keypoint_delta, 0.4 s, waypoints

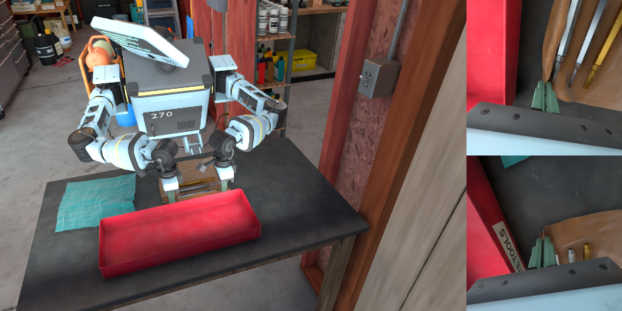R -223 765 833, -2 100 2, -31 -2 95, 2. L -40 765 891, -1 100 1, -29 -2 96, 2. Base. Camera 782, 0 57 82, 100 0 0

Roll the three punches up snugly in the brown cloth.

R489475531492501517489496525 L490474531493496527496501519 B500500500
